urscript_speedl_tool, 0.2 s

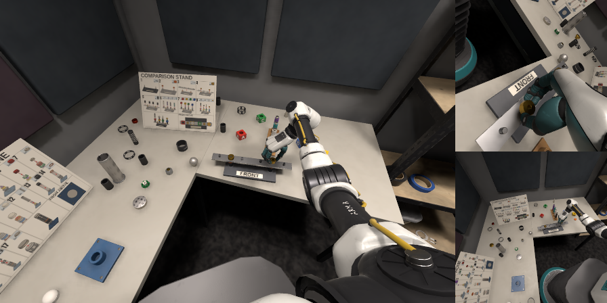R 196 639 522, 0 100 0, -97 0 -22, 20, tips 15 28 124, 23 63 125, 6 64 125, -10 43 56, -22 42 51. Base. Head -18 48. Camera 736, 0 75 66, 100 0 0

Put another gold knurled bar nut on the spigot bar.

speedl(in_tool([-0.005, 0.003, 0.023, 0.00, 0.00, 0.00]), a=5)
rq_move(241)
set_thumb([0.000, 0.000, 0.000])
set_index([0.000, 0.000, 0.000])
set_middle([0.000, 0.000, 0.000])
set_ring([0.000, 0.000, 0.000])
set_little([0.000, 0.000, 0.000])
set_base([0.000, 0.000, 0.00])
set_head([0.00, 0.00])
